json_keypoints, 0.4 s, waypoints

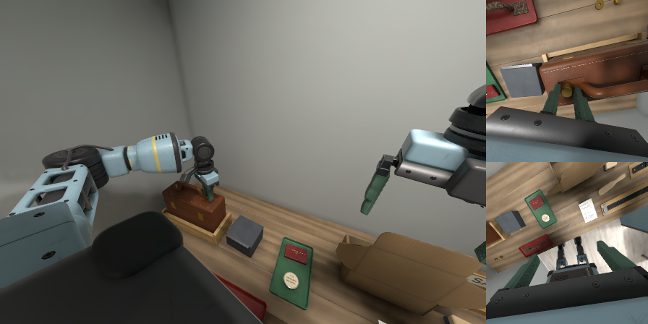R 360 -44 469, 0 0 -100, 0 -100 0, 110. L 395 470 207, 0 0 -100, 21 98 0, 26. Base. Camera 95 56 658, 67 53 -51, 62 -78 0
{"right": {"points": [360.5, -44.1, 588.7, 360.3, 21.1, 468.8, 360.3, -108.9, 468.7]}, "left": {"points": [394.9, 470.3, 327.3, 399.3, 492.3, 207.3, 389.8, 447.6, 207.4]}, "base": [0.0, 0.0, 0.000]}

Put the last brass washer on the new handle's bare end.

{"left": {"points": [394.5, 470.7, 346.3, 398.9, 492.8, 226.2, 389.3, 448.0, 226.4]}, "base": [0.0, -0.2, 0.000]}
